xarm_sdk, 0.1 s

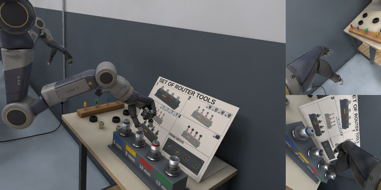R 437 -413 163, 10 -52 -85, 98 20 0, 25, tips 15 19 124, 15 75 125, 6 44 74, -10 40 66, -22 39 60. L 383 339 219, 0 0 -100, -98 19 0, 96, tips 15 12 123, 21 -106 124, 4 -106 125, -13 -107 122, -28 -104 102. Base. Camera -28 -929 529, 61 72 -34, 78 -61 11
right.set_servo_cartesian([437.4, -413.4, 163.2, -180.0, 32.0, 101.4])
right.set_gripper_position(219)
right.move_thumb(15.0, 19.5, 124.4)
right.move_index(15.2, 74.6, 125.4)
right.move_middle(6.4, 43.8, 73.9)
right.move_ring(-10.2, 40.2, 65.9)
right.move_little(-21.6, 38.7, 59.8)
left.set_servo_cartesian([383.3, 339.3, 219.1, -180.0, -0.1, -101.1])
left.set_gripper_position(850)
left.move_thumb(15.0, 12.0, 123.1)
left.move_index(21.1, -105.7, 124.2)
left.move_middle(4.0, -106.2, 125.3)
left.move_ring(-12.6, -106.9, 121.5)
left.move_little(-28.1, -104.4, 102.2)
base.move(0.0, 0.0, 0.0)

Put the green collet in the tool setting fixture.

right.set_servo_cartesian([437.1, -389.4, 167.2, -179.9, 24.9, 94.9])
right.set_gripper_position(220)
right.move_thumb(14.8, 19.8, 124.4)
right.move_index(15.1, 74.1, 125.4)
right.move_middle(6.3, 43.8, 74.1)
right.move_ring(-10.3, 40.2, 65.8)
right.move_little(-21.1, 38.7, 59.5)
left.set_servo_cartesian([383.3, 339.2, 219.0, -180.0, -0.2, -101.1])
base.move(0.1, 0.0, 0.0)
